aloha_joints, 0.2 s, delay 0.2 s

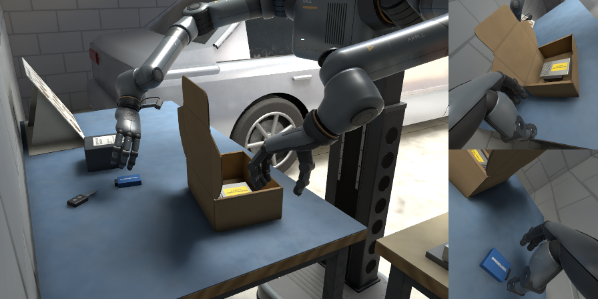R joints 64 50 -82 76 104 -26 -57, 688 -151 879, 33 -4 -94, 25 97 5, 68, tips 17 5 123, 27 88 125, 6 89 124, -16 89 121. L joints 39 89 -54 105 124 -43 -57, 527 317 960, 4 -8 -100, -46 88 -9, 51, tips 17 -13 123, 27 -81 125, 6 -81 124, -16 -81 121. Torso joints 728. Base. Camera 975 833 1306, -49 -79 -38, -85 53 -1
[0.685, 1.549, -0.946, 1.828, 2.169, -0.747, -0.987, 0.53, 0.017, -0.013, 0.123, 0.027, -0.081, 0.125, 0.006, -0.081, 0.124, -0.016, -0.081, 0.121, 1.117, 0.874, -1.428, 1.335, 1.818, -0.454, -0.989, 0.70, 0.017, 0.005, 0.123, 0.027, 0.088, 0.125, 0.006, 0.089, 0.124, -0.016, 0.089, 0.121, 0.728, 0.000, 0.000, 0.000]

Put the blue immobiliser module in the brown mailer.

[0.685, 1.548, -0.946, 1.827, 2.169, -0.748, -0.987, 0.54, 0.017, -0.013, 0.123, 0.026, -0.081, 0.125, 0.006, -0.081, 0.124, -0.015, -0.081, 0.121, 1.037, 0.798, -1.359, 1.221, 1.858, -0.469, -1.136, 0.71, 0.017, 0.005, 0.123, 0.027, 0.088, 0.125, 0.006, 0.089, 0.124, -0.016, 0.089, 0.121, 0.728, 0.000, 0.000, 0.000]
